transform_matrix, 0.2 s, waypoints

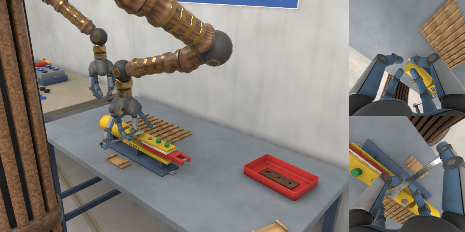R 400 95 130, 0 1 -100, 0 100 1, 12, tips 0 -15 178, 116 -12 176, 1 16 178, -129 0 171. L 513 422 208, 0 0 -100, 100 2 0, 34, tips 0 27 179, 27 0 179, 0 -27 179, -26 0 179. Base. Camera -338 -927 735, 65 65 -38, 71 -71 0
right matrix: -1.000 0.001 0.005 0.400 0.001 1.000 0.006 0.095 -0.005 0.006 -1.000 0.130; gripper: 0.012; thumb: 0.000 -0.015 0.178; index: 0.116 -0.012 0.176; middle: 0.001 0.016 0.178; ring: -0.129 0.000 0.171
left matrix: -0.020 1.000 0.002 0.513 1.000 0.020 -0.001 0.422 -0.001 0.002 -1.000 0.208; gripper: 0.034; thumb: 0.000 0.027 0.179; index: 0.027 0.000 0.179; middle: 0.000 -0.027 0.179; ring: -0.026 0.000 0.179
base: 0.000 0.000 0.000

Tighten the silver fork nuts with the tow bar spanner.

right matrix: -0.996 0.088 0.006 0.400 0.088 0.996 0.014 0.105 -0.005 0.014 -1.000 0.130; gripper: 0.000; thumb: 0.001 0.006 0.165; index: 0.116 0.000 0.177; middle: 0.001 -0.015 0.156
left matrix: -0.020 1.000 0.001 0.513 1.000 0.020 -0.002 0.423 -0.002 0.001 -1.000 0.207; thumb: 0.000 0.027 0.178; index: 0.027 0.001 0.179
